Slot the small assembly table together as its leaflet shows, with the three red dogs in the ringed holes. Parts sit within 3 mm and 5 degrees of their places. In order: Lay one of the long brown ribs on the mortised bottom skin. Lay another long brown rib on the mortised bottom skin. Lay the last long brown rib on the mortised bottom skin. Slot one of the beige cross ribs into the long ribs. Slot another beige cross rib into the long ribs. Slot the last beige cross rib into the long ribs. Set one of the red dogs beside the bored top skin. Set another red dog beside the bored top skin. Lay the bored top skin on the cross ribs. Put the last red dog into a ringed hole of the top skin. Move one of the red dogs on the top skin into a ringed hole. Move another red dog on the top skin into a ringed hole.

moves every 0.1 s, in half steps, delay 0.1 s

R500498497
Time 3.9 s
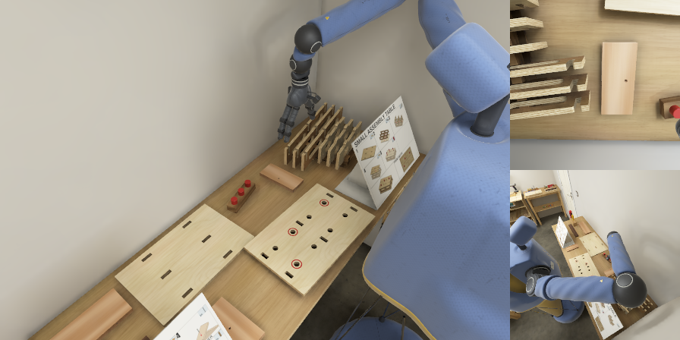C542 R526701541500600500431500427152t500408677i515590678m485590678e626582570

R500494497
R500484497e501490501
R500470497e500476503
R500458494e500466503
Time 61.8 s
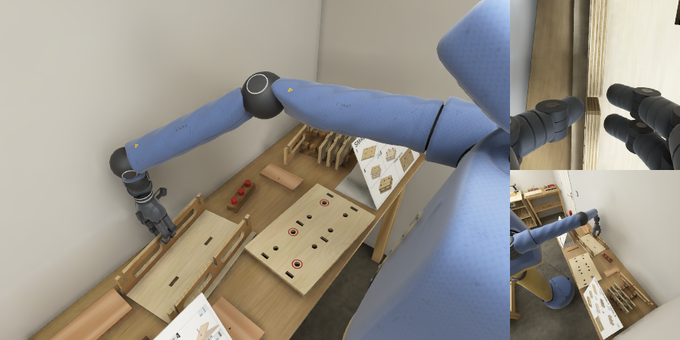C542 R400743446507600497584493447021t500478676i515521678m485521678e496614451

R504456501
R520442519
R539440540t500499500
R560460559
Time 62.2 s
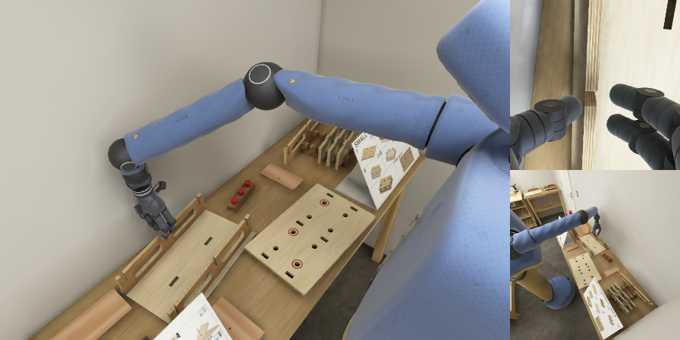C542 R402735448507600498584493447023t500477677i515522678m485522678e499608455

R570484571
R575496576
R573496574
R573494574
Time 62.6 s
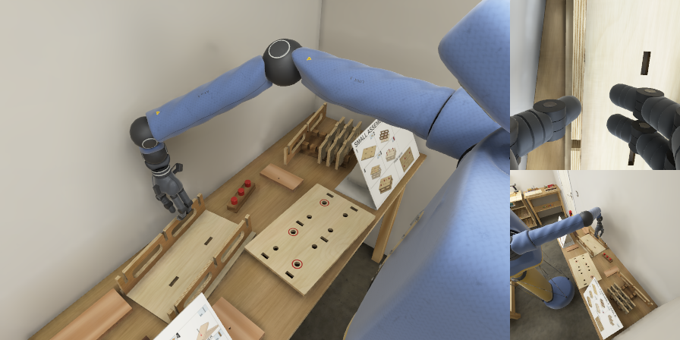C542 R416730463506600498584493447024t500476677i515522678m485522678e512602472

R572494573499500499500
R572496573
R572496573
R573496574
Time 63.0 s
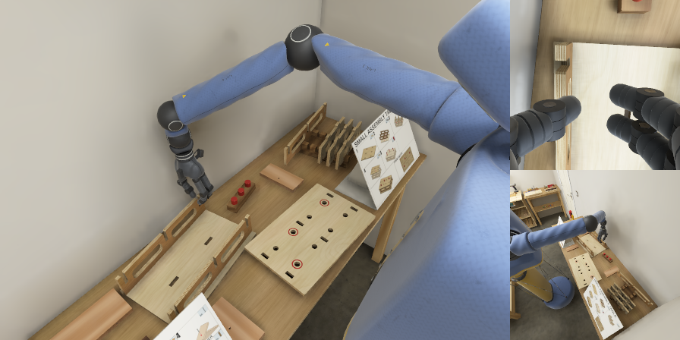C542 R432729481507600497584493447024t500476677i515522678m485522678e527599487

R572496576e559492542
R570494574e558490538
R572494573e559492536
R572496573500500500500e560496535
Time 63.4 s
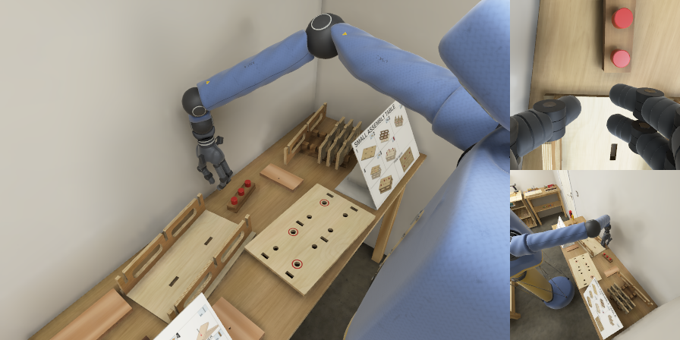C542 R448728498507600497584493447024t500476677i515522678m485522678e542596497

R572496573
R572494573
R573494574
R572494573
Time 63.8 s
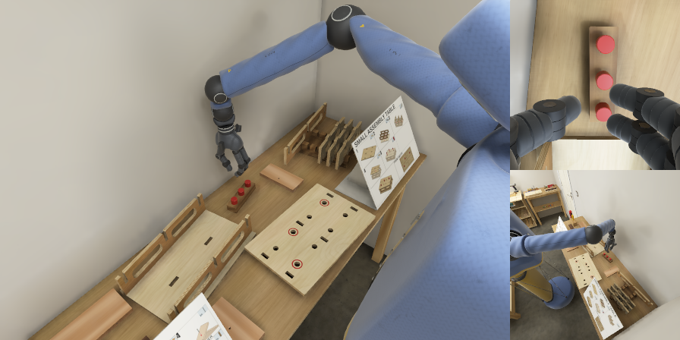C542 R464728515506600496584493447024t500476677i515522678m485522678e557594505

R572494573e550496520
R572494573e549498518
R573494574e547500517
R570494574e546506516
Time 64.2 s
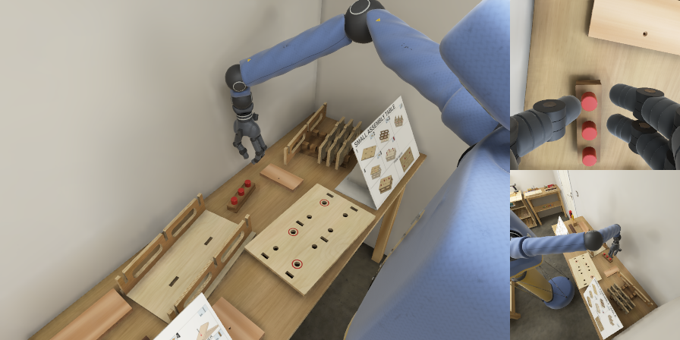C542 R480728532506600496584493447024t500476677i515522678m485522678e571592511

R570494574e554524518
R573496574e550528517
R573496574500502500500
R572494573
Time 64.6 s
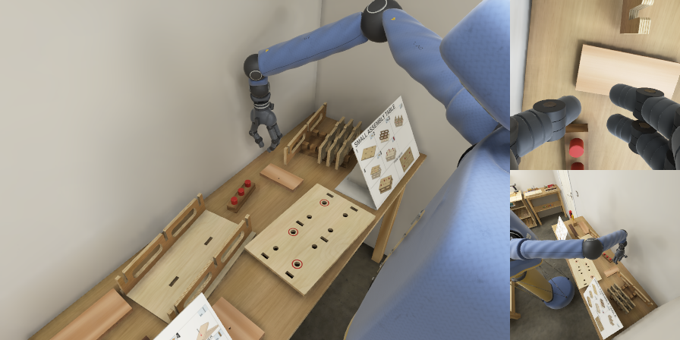C542 R497727549506600496584493447024t500476677i515522678m485522678e584594515

R570494571
R570494571
R572494573
R573494574
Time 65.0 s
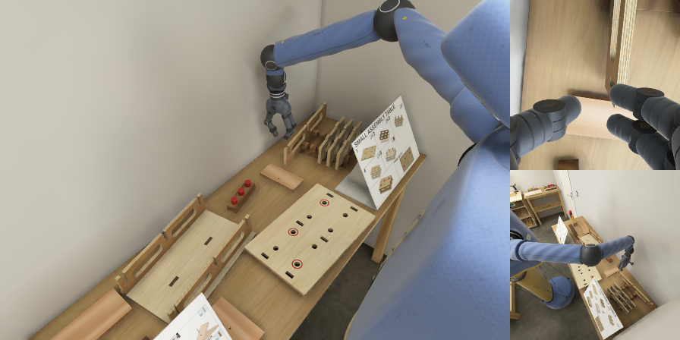C542 R512727566506600496584493446024t500476677i515522678m485522678e593595517

R570494574e520526505
R573494574e517532505
R572496573e506522503
R569494570
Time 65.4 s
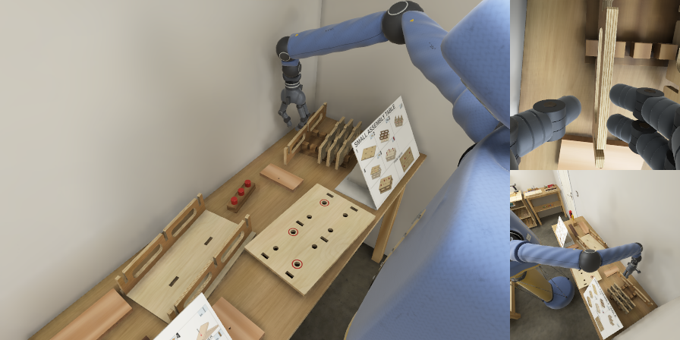C542 R529726584506600496584493446024t500476677i515522678m485522678e600598518

R561496563
R544508544
R523520522
R509516505
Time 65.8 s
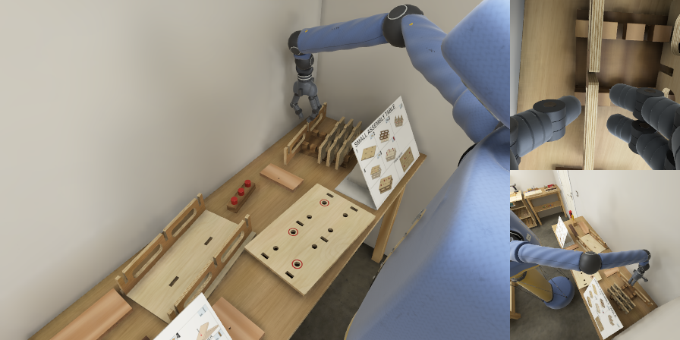C542 R542727598506600496584493446024t500476677i515522678m485522678e600601518

hold
R501494496
R501494496501500501500
R501496496
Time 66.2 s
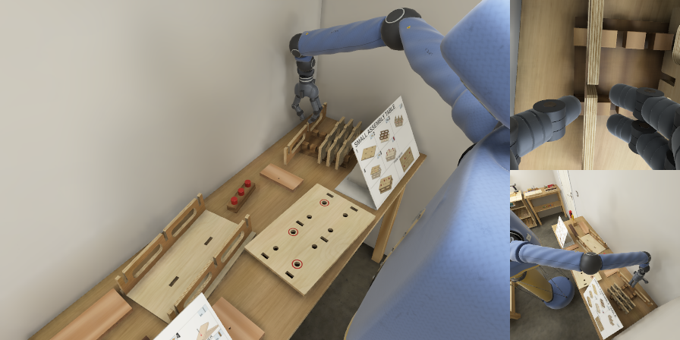C542 R543730599506600496584493446024t500476677i515522678m485522678e600603518

hold
hold
hold
R500496494
R500494492
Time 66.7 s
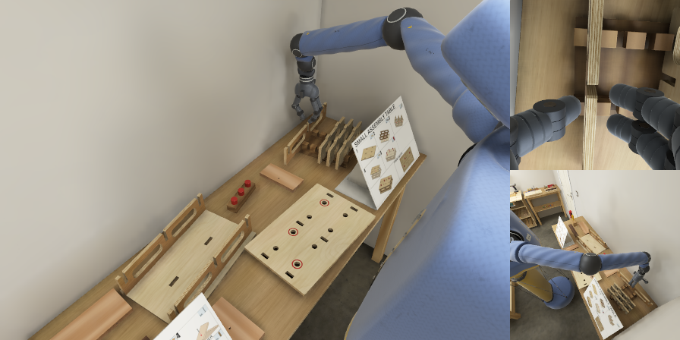C542 R543730599506600497584493446024t500476677i515522678m485522678e600603518

hold
hold
hold
R498514496
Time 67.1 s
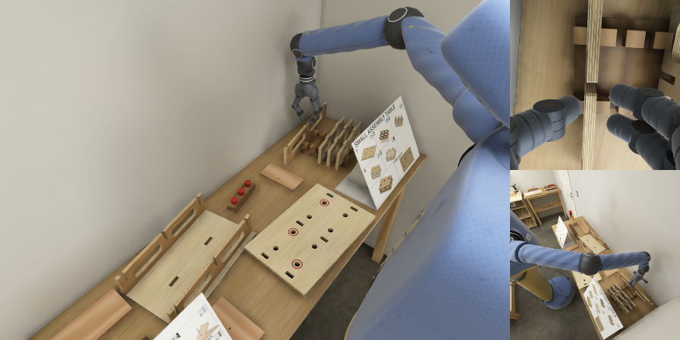C542 R543729599506600497584493446024t500476677i515522678m485522678e601602518

R496530496499500499500
R496536496e465556497
R498536496e474556498
R501534496
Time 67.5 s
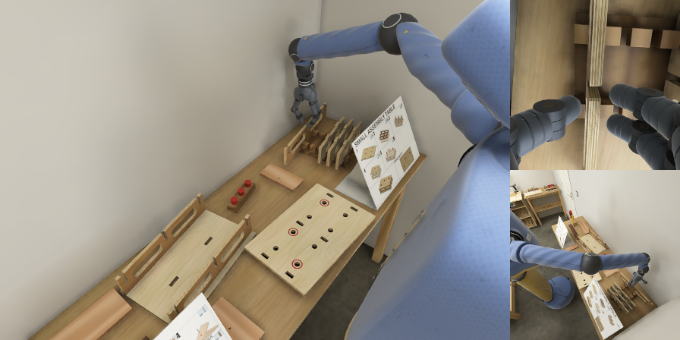C542 R542736599506600496584492446024t500476677i515522678m485522678e598610518

R501526496
R503516494
hold
hold
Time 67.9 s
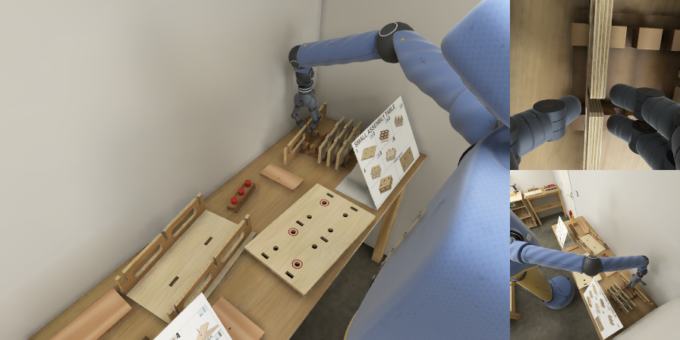C542 R543742599506600496584492446024t500476677i515522678m485522678e597613518

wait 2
Rt500505500i500494500m500495500
hold
Rt500505500i500494500m500495500
Rt500505500i500494500m500495500
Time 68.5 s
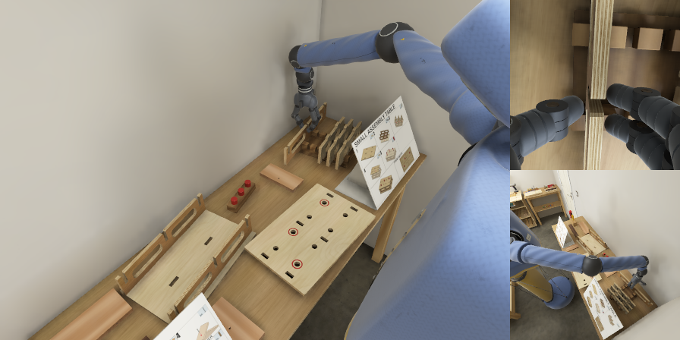C542 R543742599506600496584493446017t500479677i515518678m485519678e597613518

Rt500505500i500494500m500495500
Rt500505500i500499500m500495500
Rt500501499i500498499m500499499
Rt500510495i500490496m500492496
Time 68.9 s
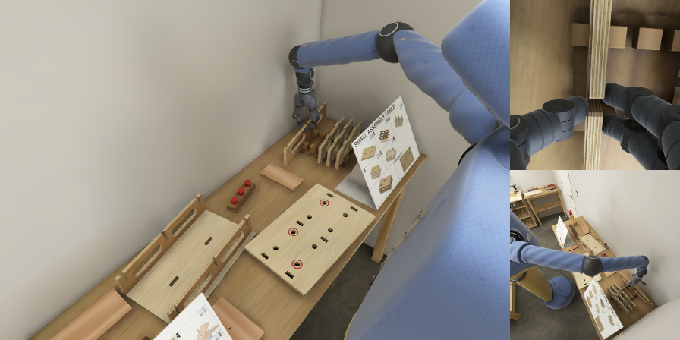C542 R543742599506600496584493446009t500483677i515515679m485515679e597613518

Rt500520490i500482492m500485493
Rt500527486i500478490m500480491
R498482496t500526487
R498462496t500525487
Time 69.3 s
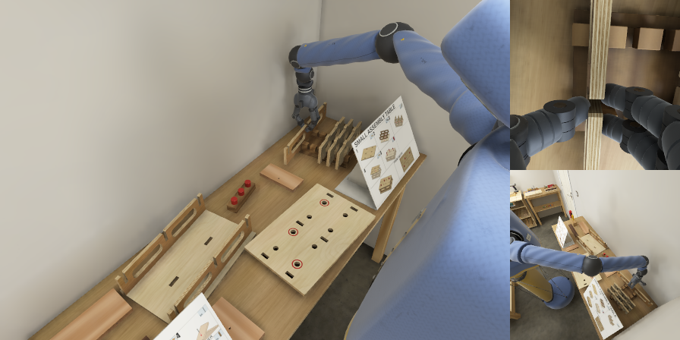C542 R543742599506600496584493446006t500485676i515513678m485514677e597613518

R501436496
R501412496
R497398492
R492396485
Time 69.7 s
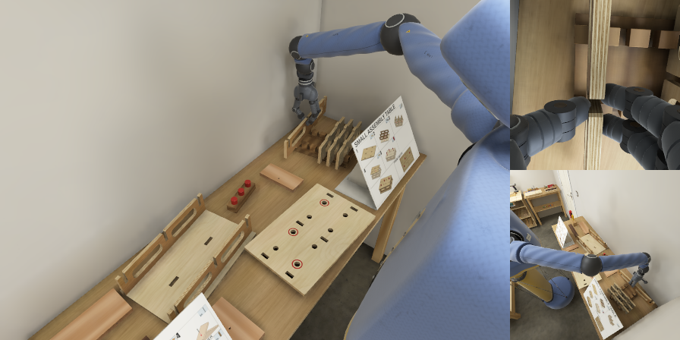C542 R542730599506600496584493446006t500485676i515513678m485514677e601605518

R479414464
R460448438
R445478418
R439490413
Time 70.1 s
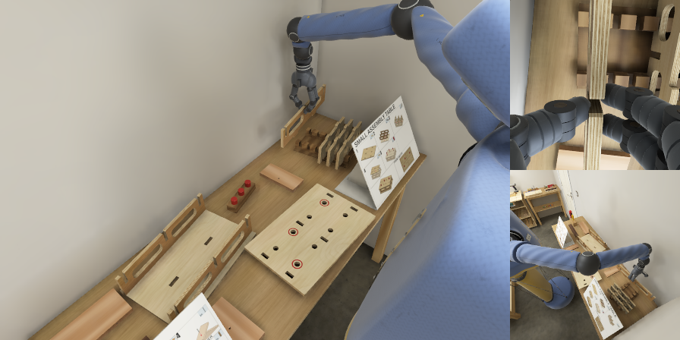C542 R537713591506600496584493446006t500485676i515513678m485514677e606594518

R441496411e483494498
R441496411500498500500
R439494410
R441494411
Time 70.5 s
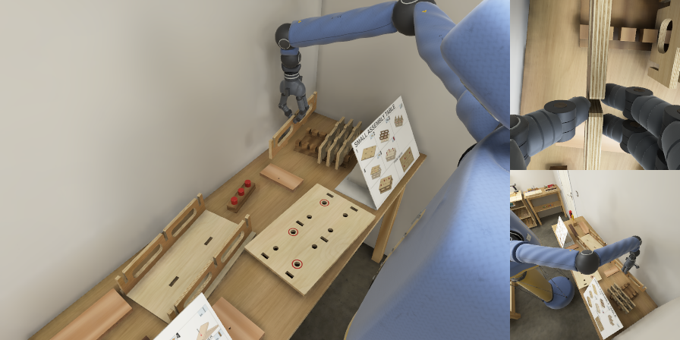C542 R524712572506600497584493446006t500485676i515513678m485514677e606591518

R441496411
R439496413e462502497
R441496411e450480492
R441496411e449480490
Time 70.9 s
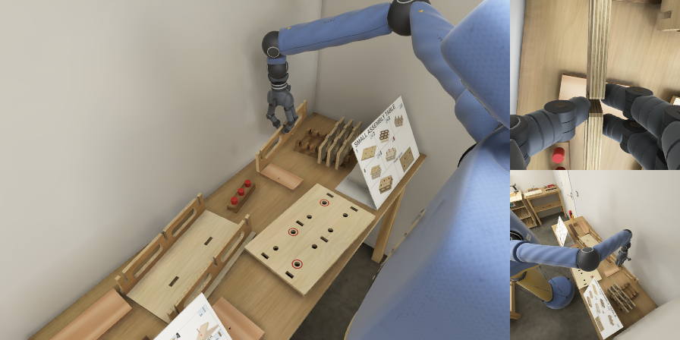C542 R510712553506600497584493447006t500485676i515513678m485514677e601591517

R441494411e450496492
R442494413e452506493
R441496411500500500500e447510492
R441496411e444506489
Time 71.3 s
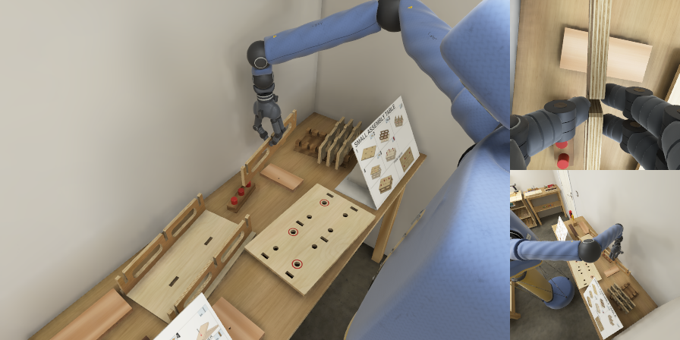C542 R497712534507600497584493447006t500485676i515513678m485514677e591587515

R441496411
R439494413
R441496411e439504484
R441496411e424480473
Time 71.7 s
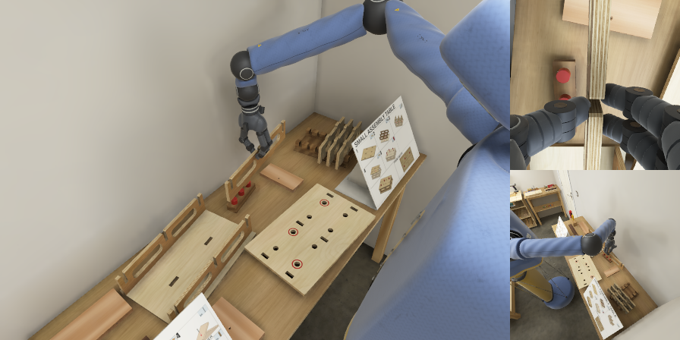C542 R483712515507600497584493446006t500485676i515513678m485514677e579588513

R439494413e426482471
R441494411500500500500e431498474
R442496413e430508472
R441496414e431510471
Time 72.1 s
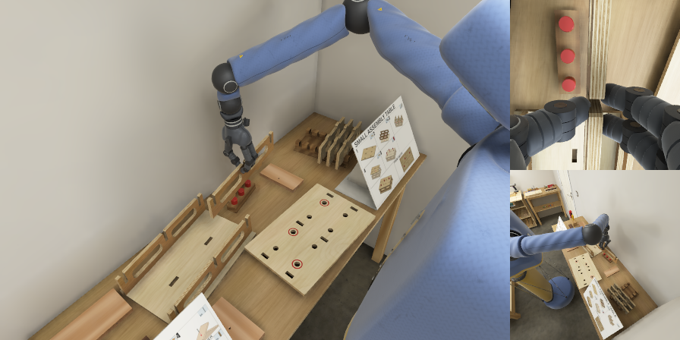C542 R468712494507600497584492447006t500485676i515513678m485514677e560584505

R442496413e433512470
R441496411e432512467
R439496413500500500500e431510463
R441496411
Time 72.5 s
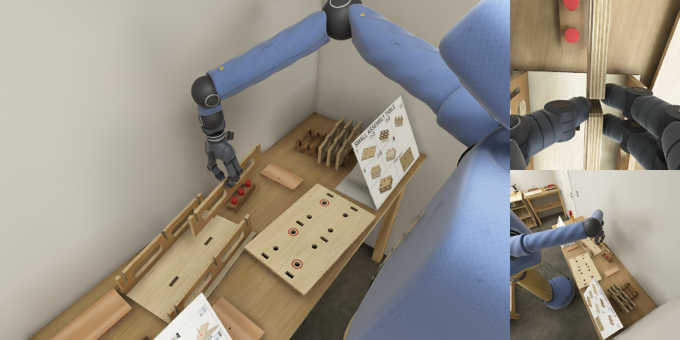C542 R456712477507600497584492447006t500485676i515513678m485514677e549586500

R441496411
R441496411e426496447
R441496414e426478439
R441494414e429488439
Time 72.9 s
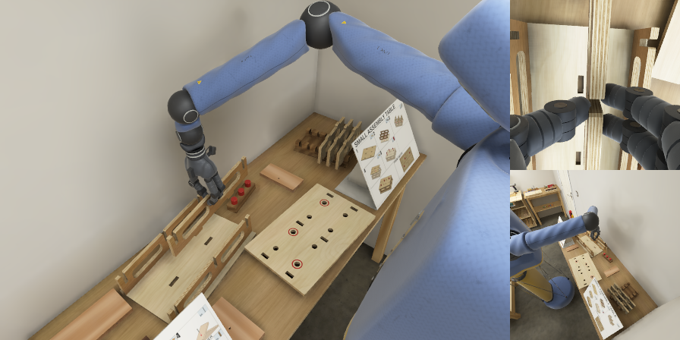C542 R443712458508600497584492447006t500485676i515513678m485514677e533586489

R441496411
R442500413
R450522425
R463554446
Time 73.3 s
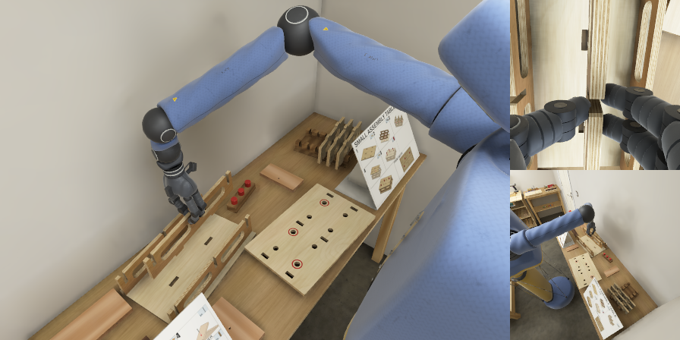C542 R429712439508600497584492447006t500485676i515513678m485514677e518585476

R479580467
R493590487
R501582496e483554486
R503560497e491548495
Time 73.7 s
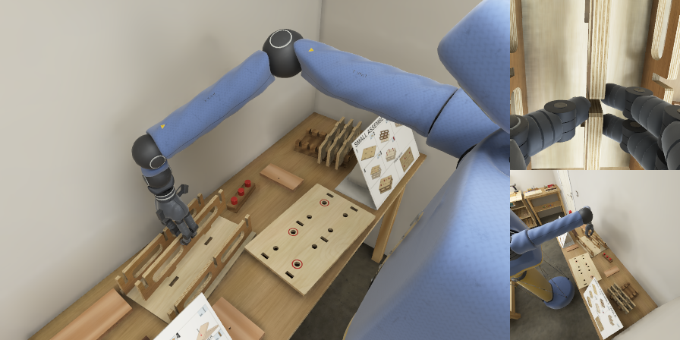C542 R424729431508600497584492447006t500485676i515513678m485514677e510598470

R501532499e499542499
R503512500e500528500
R503500497
hold
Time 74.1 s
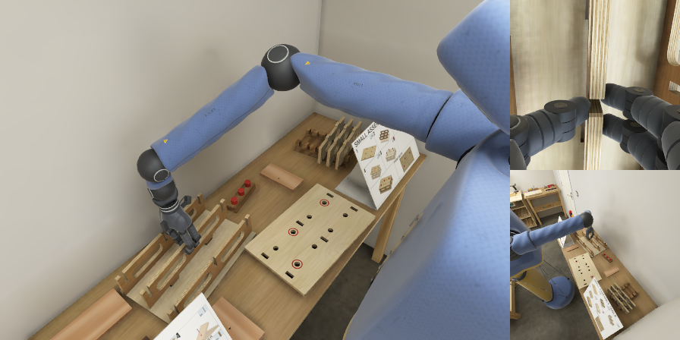C542 R424739431508600497584492447006t500485676i515513678m485514677e509605470

hold
hold
hold
R500496500
